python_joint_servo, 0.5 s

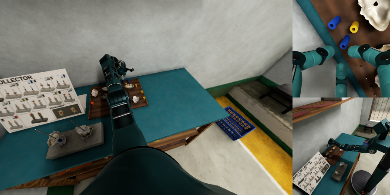R joints -16 68 42 -38 -73 -114, 763 130 83, 31 6 -95, -68 71 -18, 25, tips 0 -21 153, 18 10 152, -18 10 152. Torso joints 537. Base. Camera 106 -7 587, 64 -6 -77, -10 -100 0
arm.servo_j([-0.287, 1.184, 0.729, -0.659, -1.275, -1.982])
arm.gripper.move(0.025)
arm.move_thumb(0.000, -0.021, 0.153)
arm.move_index(0.018, 0.010, 0.152)
arm.move_middle(-0.018, 0.010, 0.152)
torso.move(0.537)
base.move(0.000, 0.000, 0.000)

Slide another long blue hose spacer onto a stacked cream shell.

arm.servo_j([-0.285, 1.148, 0.642, -0.691, -1.159, -1.883])
arm.gripper.move(0.022)
arm.move_thumb(0.000, -0.018, 0.153)
arm.move_index(0.016, 0.009, 0.152)
arm.move_middle(-0.016, 0.009, 0.152)
